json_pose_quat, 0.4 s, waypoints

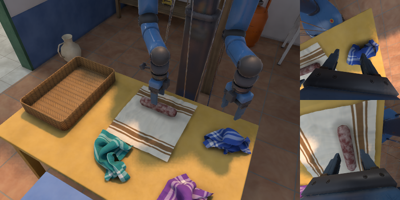R 352 -9 77, 0 1 -100, -100 0 0, 61. L 319 304 128, 0 0 -100, 56 83 0, 65. Base. Camera 1006 291 810, -61 -32 -72, -48 88 2
{"right": {"position": [0.352, -0.009, 0.077], "rotation": [0.002, -0.708, 0.706, 0.003], "gripper": 0.061}, "left": {"position": [0.319, 0.304, 0.128], "rotation": [0.000, -0.292, -0.956, -0.001], "gripper": 0.065}, "base": [0.000, 0.000, 0.000]}

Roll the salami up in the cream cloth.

{"right": {"position": [0.326, -0.041, 0.077], "gripper": 0.053}, "left": {"position": [0.316, 0.251, 0.111], "rotation": [-0.002, -0.427, -0.904, -0.001], "gripper": 0.054}}
